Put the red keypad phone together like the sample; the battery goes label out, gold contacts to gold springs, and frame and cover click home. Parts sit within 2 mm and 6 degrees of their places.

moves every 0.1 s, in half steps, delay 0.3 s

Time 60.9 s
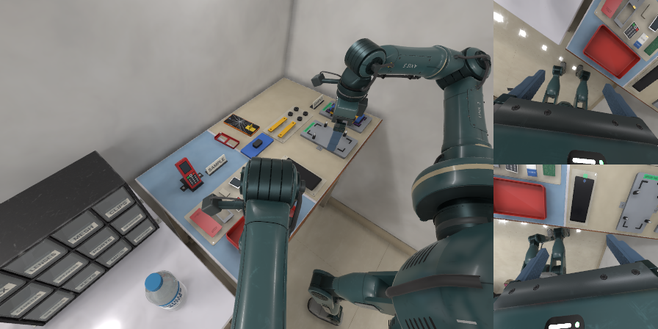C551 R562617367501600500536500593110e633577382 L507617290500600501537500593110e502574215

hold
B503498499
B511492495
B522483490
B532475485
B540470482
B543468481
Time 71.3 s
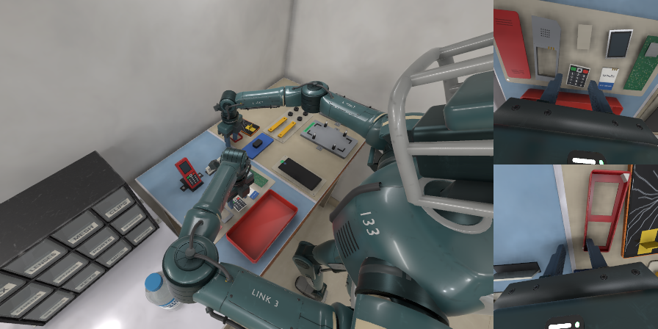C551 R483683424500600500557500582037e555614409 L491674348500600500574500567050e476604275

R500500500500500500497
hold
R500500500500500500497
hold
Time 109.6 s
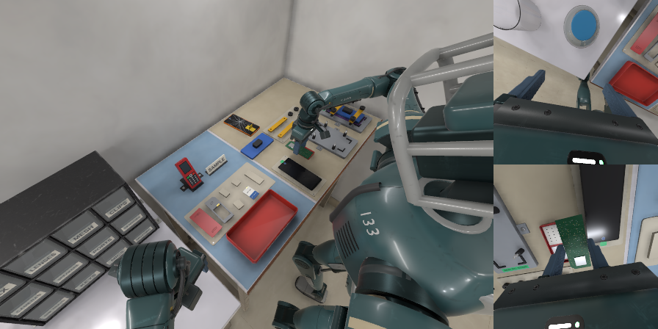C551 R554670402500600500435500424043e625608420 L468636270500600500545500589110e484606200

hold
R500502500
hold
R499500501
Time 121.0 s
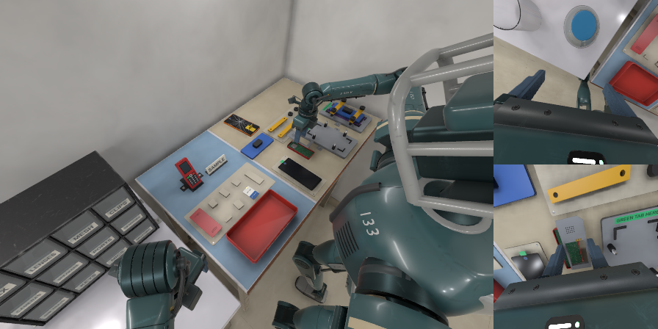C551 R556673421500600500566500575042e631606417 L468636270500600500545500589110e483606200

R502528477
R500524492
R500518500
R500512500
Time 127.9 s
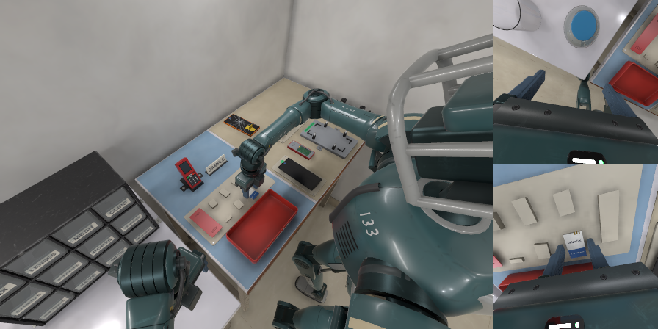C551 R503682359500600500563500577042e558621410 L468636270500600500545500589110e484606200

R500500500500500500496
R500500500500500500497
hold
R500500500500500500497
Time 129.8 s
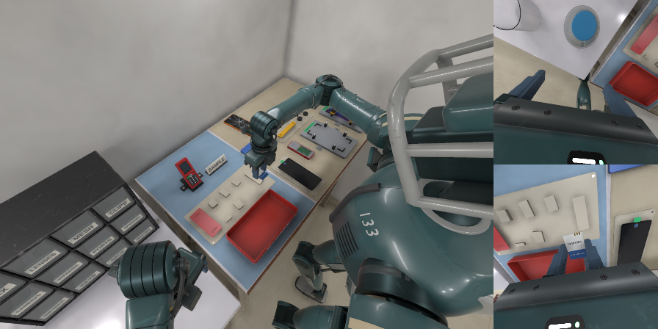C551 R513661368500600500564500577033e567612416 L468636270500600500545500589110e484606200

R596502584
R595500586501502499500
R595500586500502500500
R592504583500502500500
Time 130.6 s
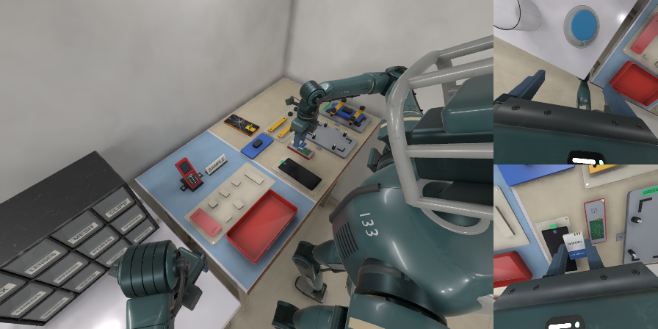C551 R552661403499600499566501576033e623607420 L468636270500600500545500589110e483606200

R509556508
R503538503
R500520500
hold
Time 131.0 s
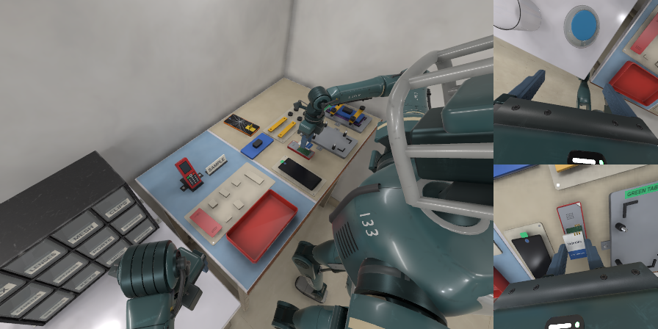C551 R560673410500600500566500575033e634606415 L468636270500600500545500589110e483606200

hold
R499498499
R499500499499500501500
R500504497489500500500
R501510496480500500500
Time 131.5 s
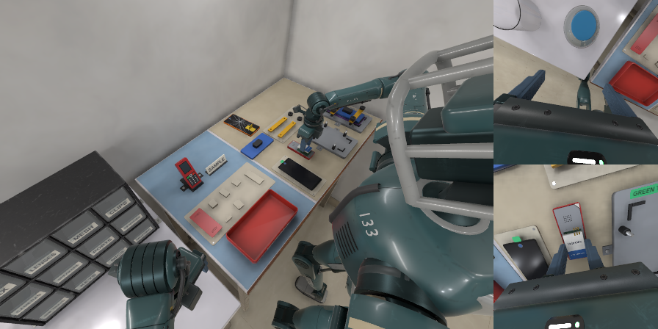C551 R560677411500600500566500575033e634606416 L468636270500600500545500589110e483606200

R500514497483500500500
R501516499492500500500
R501510501
R501504504
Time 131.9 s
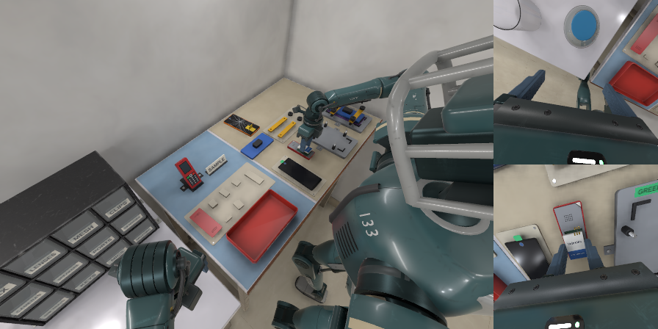C551 R560677410500600493566506575033e634606416 L468636270500600500545500589110e483606200

R499500504503500500500
R499502501508500500500
R500502500511500500500
R500502500510500498500
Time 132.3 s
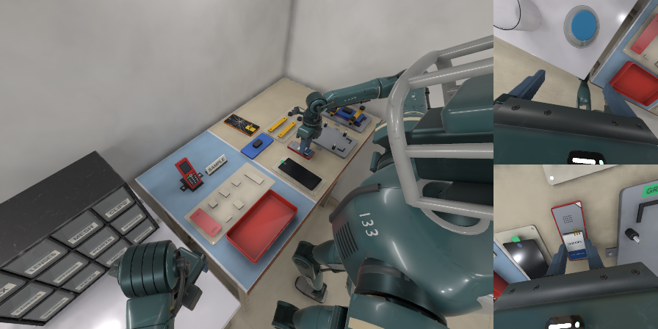C551 R561680410500599489566509575033e634606416 L468636270500600500545500589110e483606200

R500502500510500498500
R499504499508500500500
R501502499506500500500
hold
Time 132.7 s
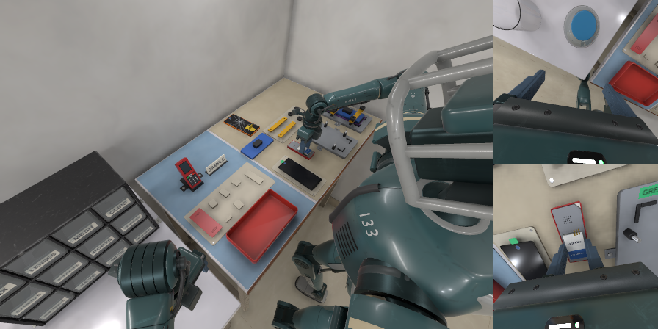C551 R560680411500600495566504575033e633606416 L468636270500600500545500589110e483606200

R500500500
hold
R500500500500500500507
R500500500
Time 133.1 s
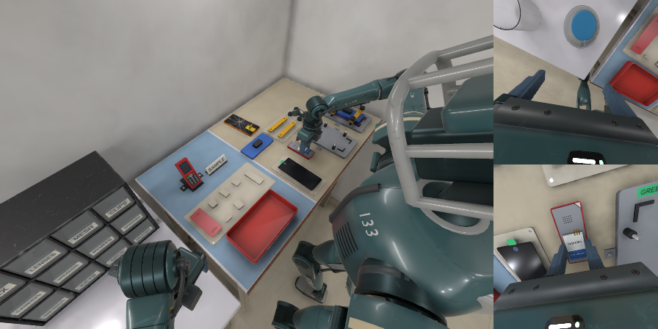C551 R561680410500600499566500575033e633606416 L468636270500600500545500589110e483606200

hold
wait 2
R500494500
R500490500501498501473
R500492500
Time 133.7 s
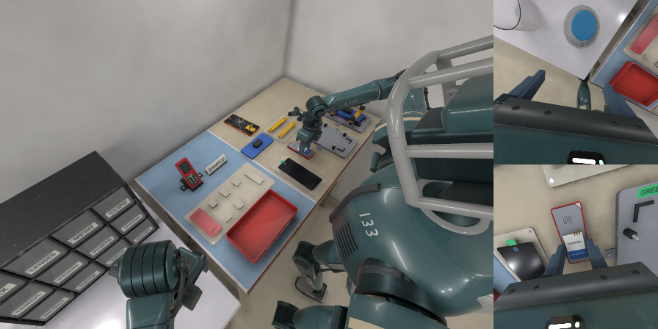C551 R560680410500600499566500575040e633607416 L468636270500600500545500589110e483606200

hold
hold
hold
hold
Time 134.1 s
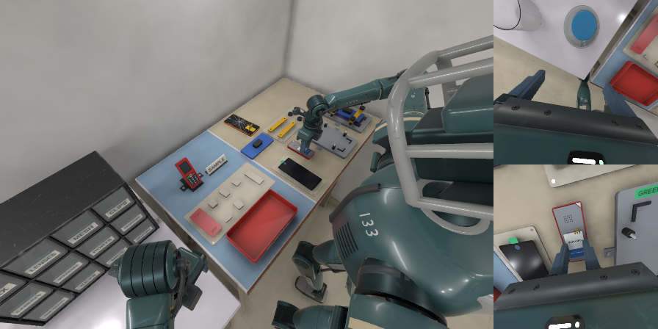C551 R560679410500600500565500576021e633606416 L468636270500600500545500589110e483606200

hold
R500508500
R500516500
R500522500
R500526500
R501530501
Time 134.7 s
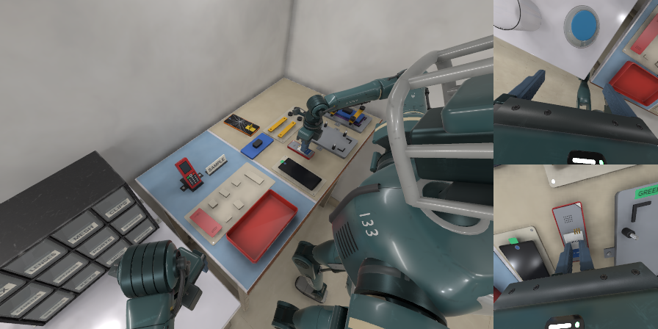C551 R560680410500600500565500576013e633606416 L468636270500600500545500589110e483606200

R501534501
R501536501
hold
hold
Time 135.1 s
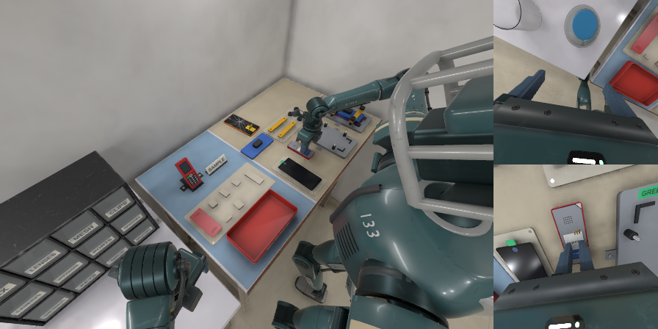C551 R560681410499600501565500576013e633606416 L468636270500600500545500589110e483606200

R501498501
R500464500499500499540
R499444501501500501540
R497438494501500501540
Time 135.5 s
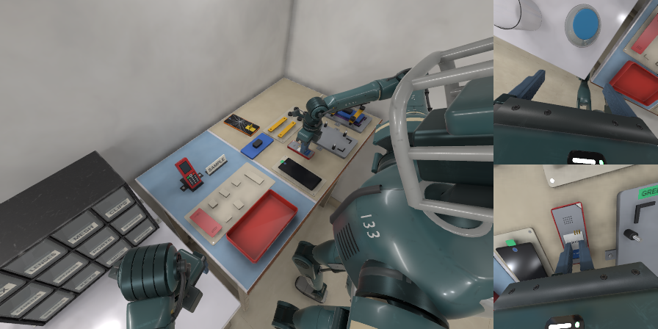C551 R560681410500600500565500576013e633607416 L468636269500600500545500589110e484606200

R480430483
R458422468
R431442445e420506534
R411472425e388508539
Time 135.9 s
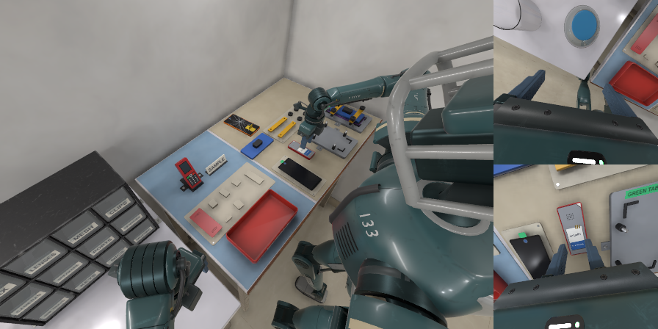C551 R560670410500600500566500575039e634606416 L468636270500600500545500589110e483606200

R401492418e363510532
R398500418
R399500417
R399500417499498501500
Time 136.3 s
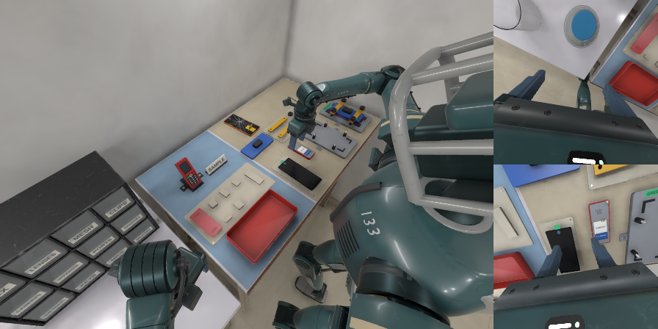C551 R545660398500600500565500576057e619607421 L468636270500600500545500589110e484605200

R399500417
R398502416e368506467
R398500416e373502456
R399500417e380498446
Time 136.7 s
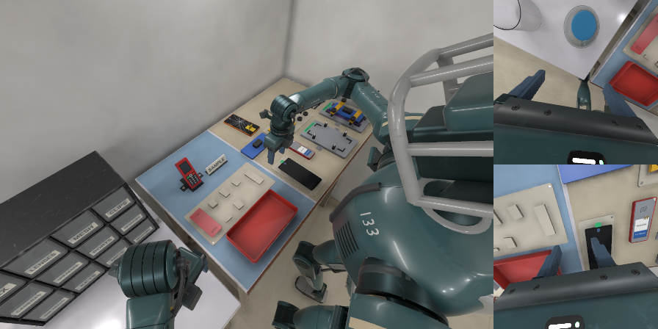C551 R524660381500600500565499576057e589610423 L468636270500600500545500589110e484606200

R398500419
R399500420
R398500419
R399500417499498501500
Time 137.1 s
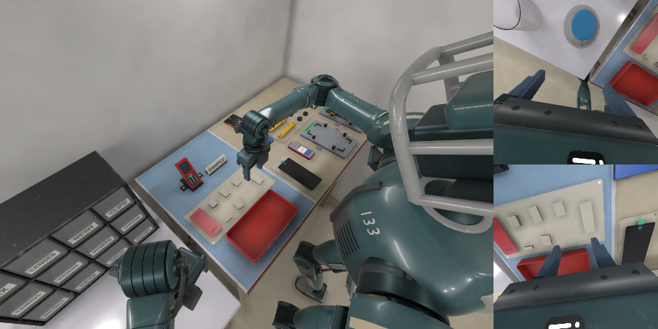C551 R503660363500600500565499576057e562611414 L468636270500600500545500589110e484605200

R398500419
R401504421
R411522431
R427542443
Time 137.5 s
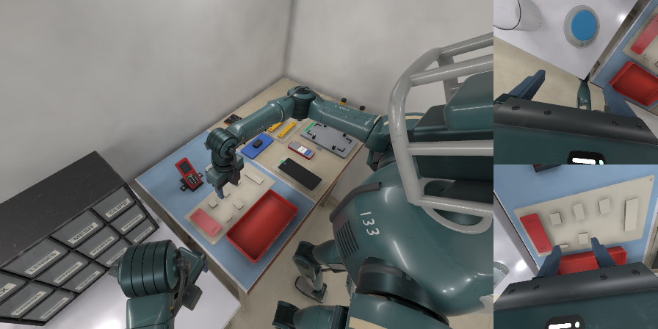C551 R482660346501600500564499576057e541610397 L468636270500600500545500589110e484605200

R453562466
R476570485
R490560499
R496540501
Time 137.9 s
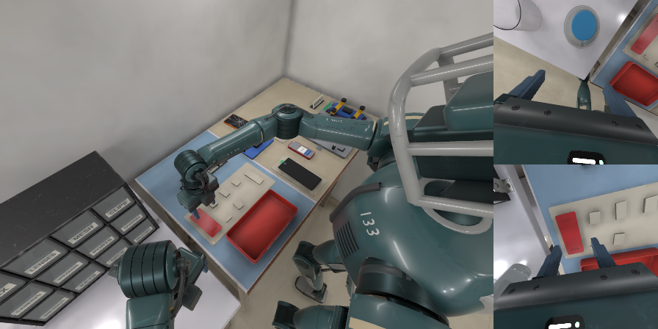C551 R465666332501600500564500576057e528611376 L468636270500600500545500589110e484605200

R499520501
hold
hold
hold
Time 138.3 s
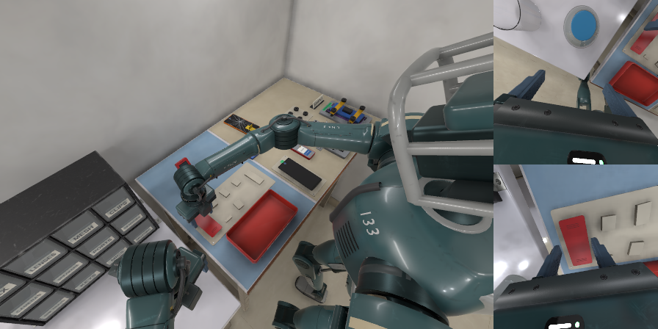C551 R463677331500600500564500577057e527616371 L468636270500600500545500589110e484605200

R507508498
R513516496500498500500
R510520496
R504518496
R501512499
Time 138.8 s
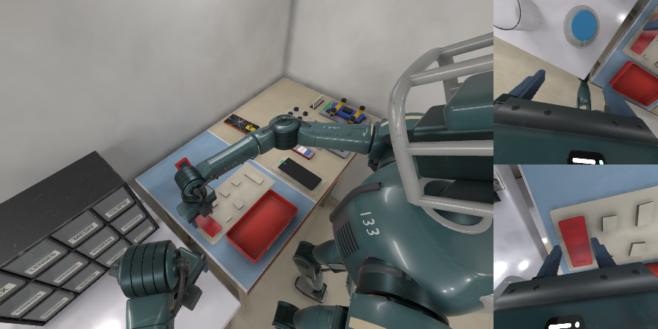C551 R463678331500600500564500577057e527617371 L468636270500600500545500589110e484606200

hold
hold
R500500500500500500497
R500500500500500500496
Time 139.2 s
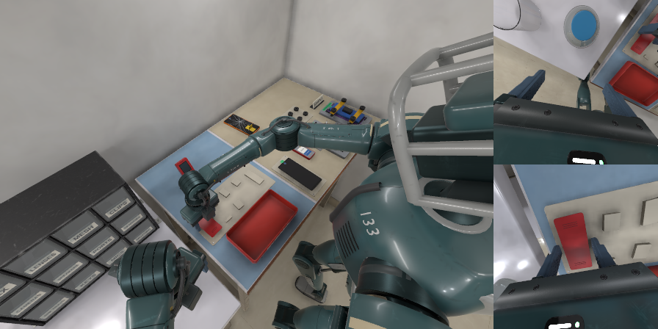C551 R465681330500600500564500577057e527619371 L468636270500600500545500589110e484606200

R500500500500500500497
hold
R500500500500500500497
hold
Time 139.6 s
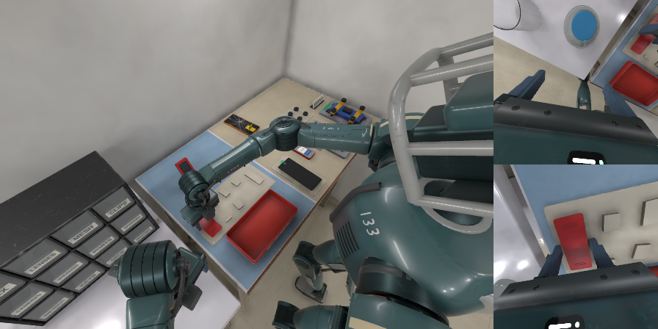C551 R465681330500600500564500577053e527619372 L468636270500600500545500589110e484606200

R500500500500500500497
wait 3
R500482500
R500458500
R506422506
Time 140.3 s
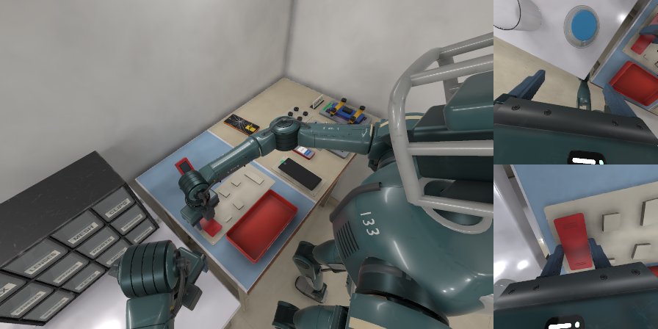C551 R465681330500600500564500577047e527619372 L468636270500600500545500589110e484606200

R519402518
R546416547
R572448572
R589478589
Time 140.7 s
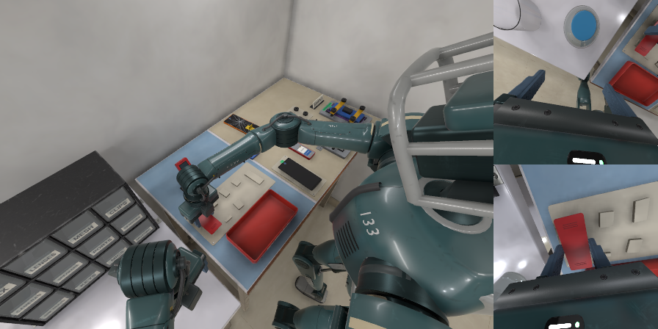C551 R465673330500600500564500577047e527615373 L468636270500600500545500589110e484606200

R594494593
R595502594
R595502594500502497500
R595502594
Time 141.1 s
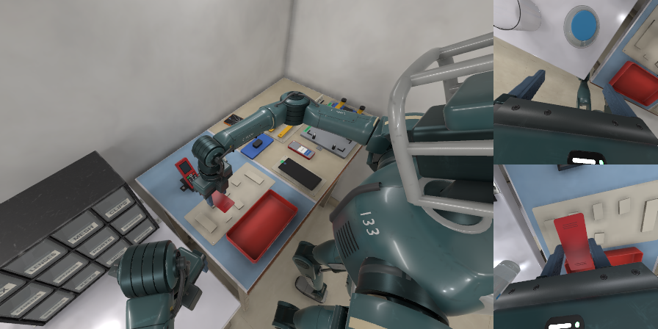C551 R478660344499600500564501577047e536609391 L468636270500600500545500589110e484606200

R595504594
R595504594
R595502594
R595502594501502499500
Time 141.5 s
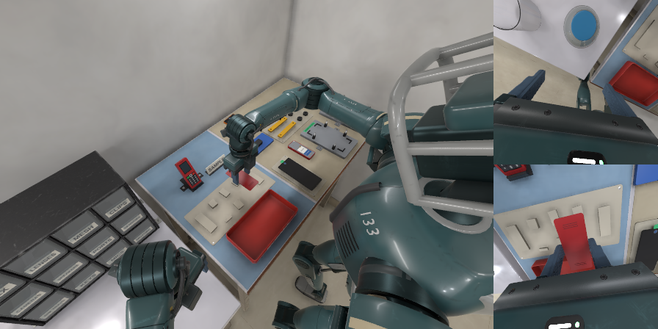C551 R498660363499600500564500577047e556610410 L468636270500600500545500589110e484606200

R595502594
R595502594
R594500593
R594500593
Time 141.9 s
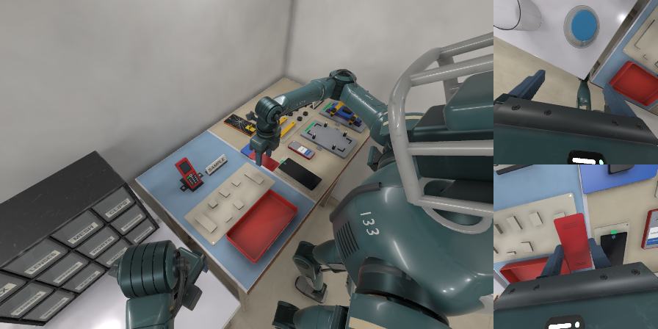C551 R517660382500600500565500576047e582610422 L468636270500600500545500589110e484606200

R594502593500502500500
R591508590
R584518583
R562542562
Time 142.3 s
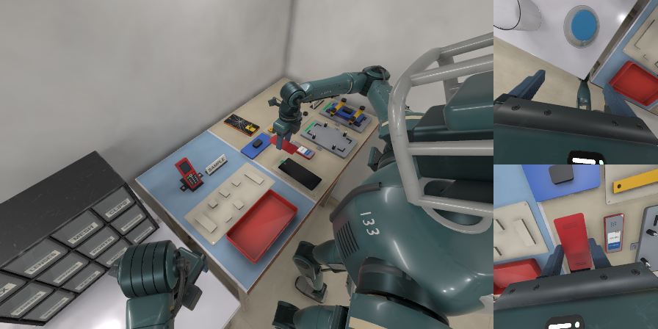C551 R537660402500600500565500576047e609608423 L468636270500600500545500589110e484606200

R539562540
R519558521
R507540507
R500518500
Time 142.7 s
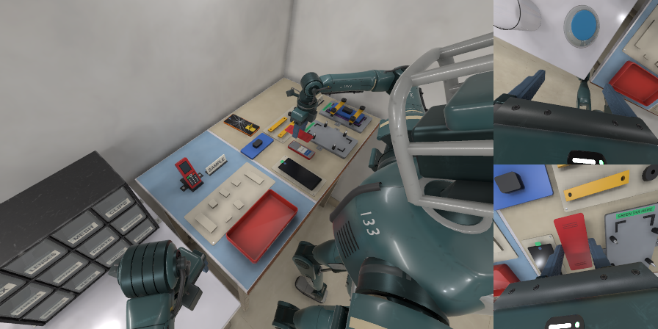C551 R554664419499600500565501576047e629606418 L468636270500600500545500589110e484606200

R499506499
hold
R500500500
R500500497
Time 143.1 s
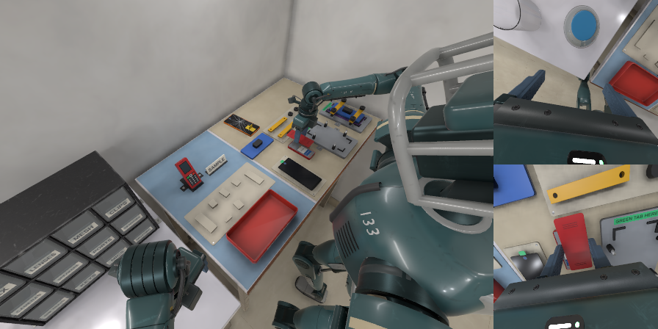C551 R556673421500600500565500576047e631606417 L468636270500600500545500589110e484606200

R504502484
R506504470
R509512462
R506522462
R504526476
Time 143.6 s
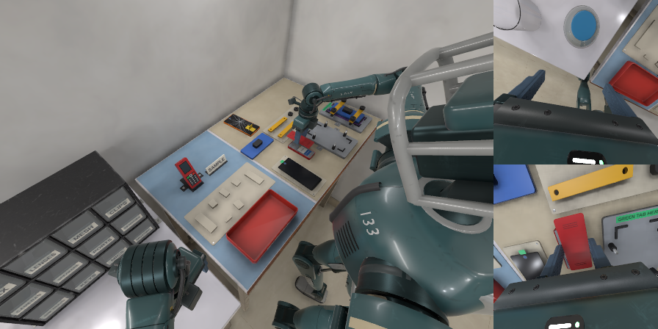C551 R557674419500600500565500576047e631606417 L468636270500600500545500589110e484606200

R501526490
R501520499
R501512501
hold
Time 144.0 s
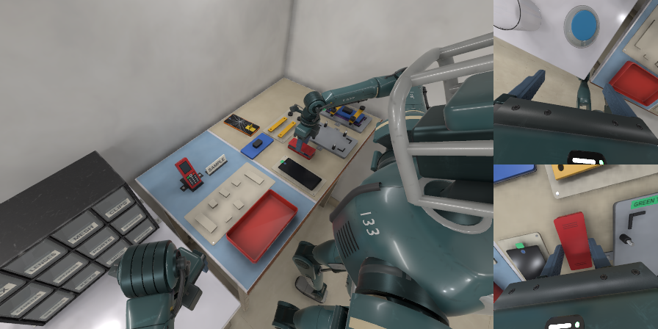C551 R558678413500600500565500576047e631606417 L468636270500600500545500589110e484606200

R500502500
hold
hold
hold
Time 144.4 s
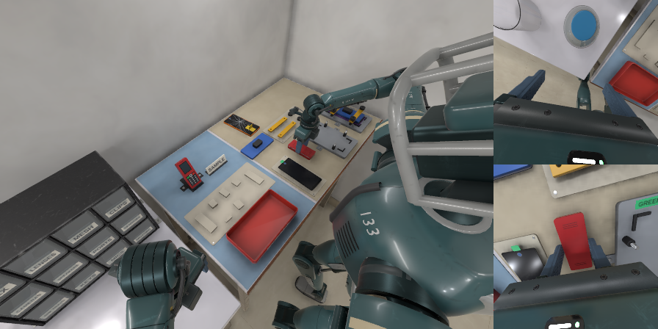C551 R558680413500600500566500576047e631606417 L468636270500600500545500589110e484606200

R500500500501502499507
hold
R499500501500500500500
hold
R500496500
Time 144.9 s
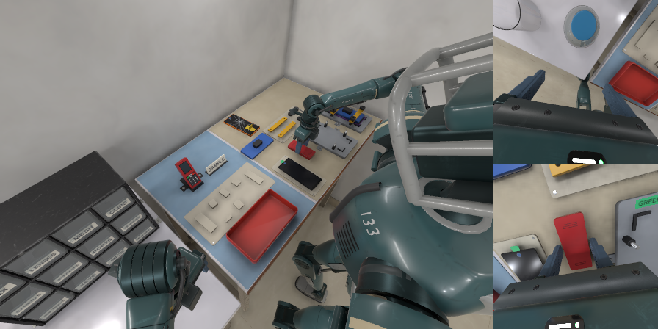C551 R558681413500600500566500575054e631606417 L468636270500600500545500589110e484606200

R501490499
R501490499500500500474
hold
hold
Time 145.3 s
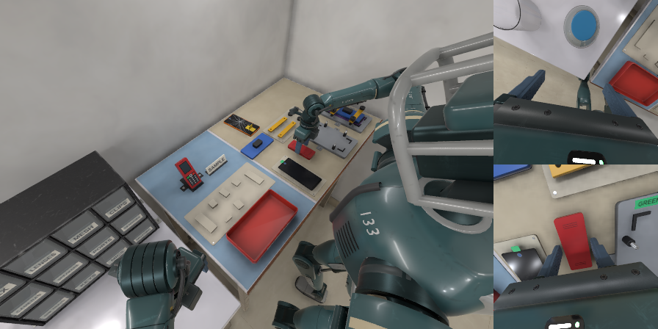C551 R558680413500600500566500575054e631606417 L468636270500600500545500589110e484606200

R500500500
hold
hold
R500502500
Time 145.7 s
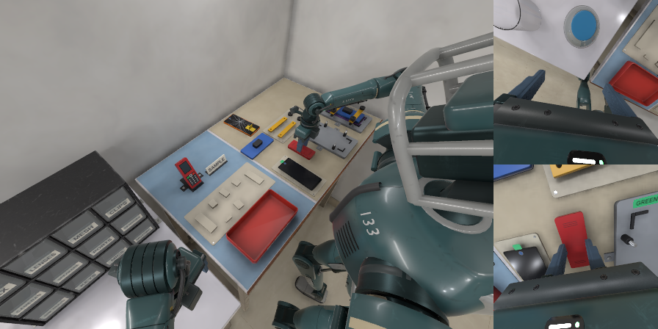C551 R558679413500600500566500575031e631606417 L468636270500600500545500589110e484606200

R500508500
R500510500
hold
hold
R499508501
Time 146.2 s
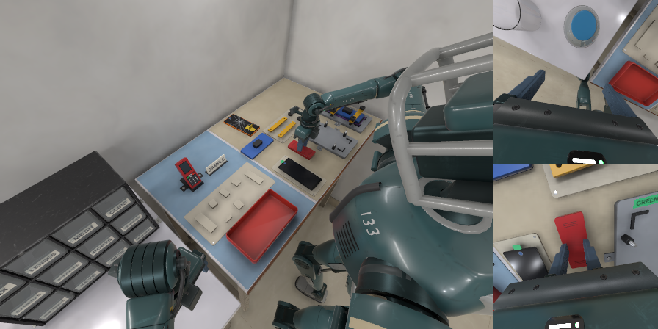C551 R558680413500600500566500575028e631606417 L468636270500600500545500589110e484606200

R500514500
R500522500
R500530500
R500534500
R500538500
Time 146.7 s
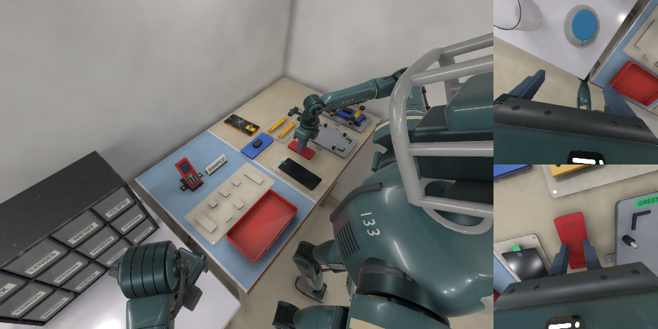C551 R558680413500600500566500575028e631606417 L468636270500600500545500589110e484605200

hold
hold
R500500500
R500466500
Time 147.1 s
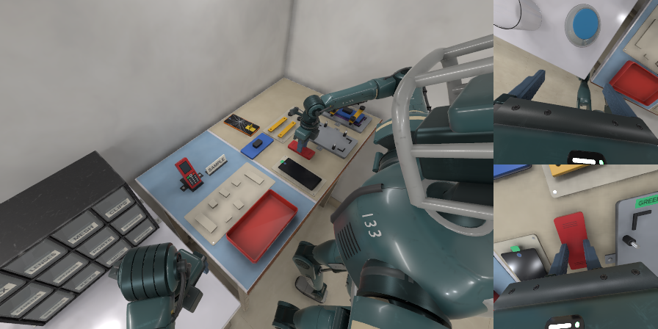C551 R558681413500600501566500575028e630606417 L469636269500600500545500589110e484605200

R499448501
R500446497500500500540
R493438493500500500540
R483420489500500500540
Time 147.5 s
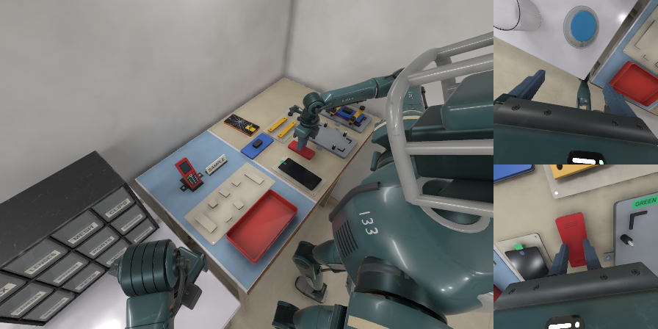C551 R558677413500600500566500575028e631606417 L468636270500600500545500589110e484606200

R467410477500498500540
R457414467500498500540
R453428466500500500540
R458444471500502500540
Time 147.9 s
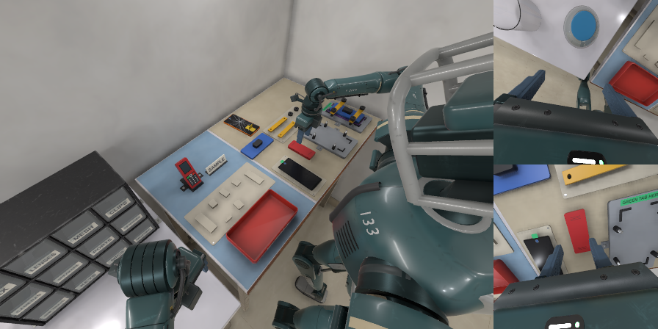C551 R556662411500600500566500575054e631605417 L468636270500600500545500589110e484606200

R470462479500500500533
R483478486
R493490493
hold
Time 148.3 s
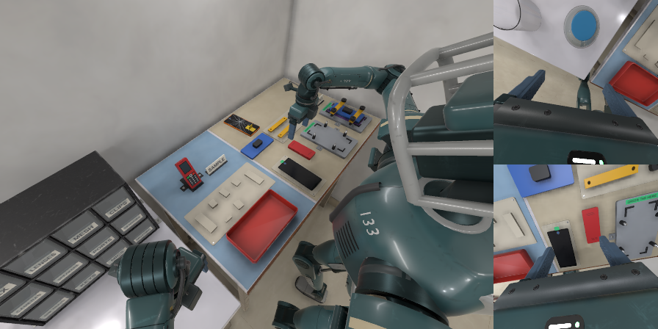C551 R547648405500600500566500575090e620606421 L468636270500600500545500589110e484605200

hold
hold
hold
hold
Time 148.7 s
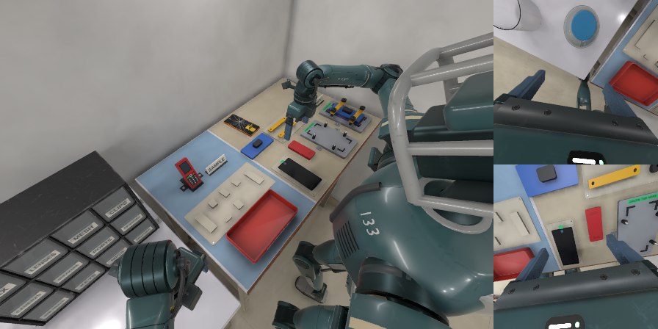C551 R545646403500600501566500576110e616606422 L468636270500600500545500589110e484605200

hold
hold
hold
hold
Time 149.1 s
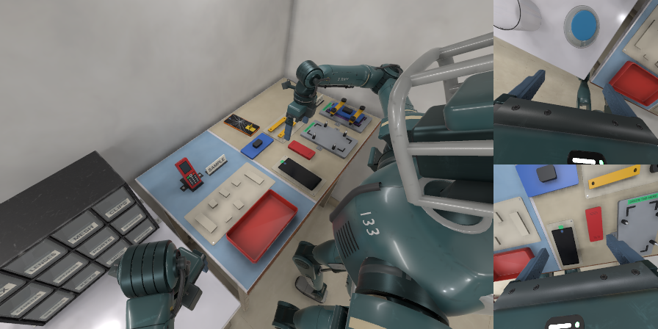C551 R545646403500600500565500576110e616606422 L468636270500600500545500589110e484605200

hold
hold
hold
hold
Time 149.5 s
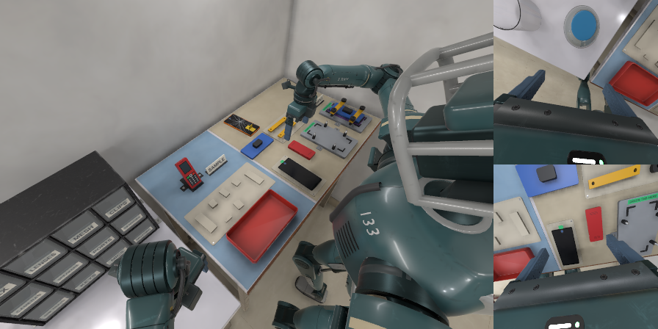C551 R545646403500600500565500576110e616606422 L468636270500600500545500589110e484605200

done
